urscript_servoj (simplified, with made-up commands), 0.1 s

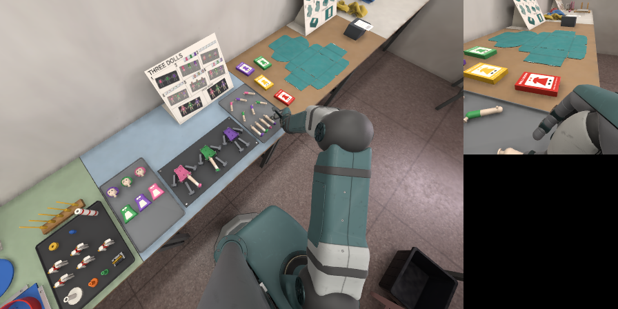R joints -48 58 91 -16 57, 497 536 855, -13 61 -78, 99 10 -9, 9, tips 15 30 124, 15 64 126, 6 44 74. Torso joints 673. Base. Head 53 66. Camera -25 221 1601, 24 33 -91, 80 -60 0
servoj([-0.8341, 1.0123, 1.5863, -0.2815, 0.9921])
rq_move(231)
set_thumb([0.015, 0.030, 0.124])
set_index([0.015, 0.064, 0.126])
set_middle([0.006, 0.044, 0.074])
set_torso([0.673])
set_base([0.000, 0.000, 0.0000])
set_head([0.9296, 1.1509])

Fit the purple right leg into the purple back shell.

servoj([-0.8436, 1.0692, 1.5474, -0.2955, 0.9858])
rq_move(232)
set_index([0.015, 0.063, 0.126])
set_middle([0.006, 0.043, 0.073])
set_base([0.000, 0.000, -0.0006])
set_head([0.9285, 1.1503])
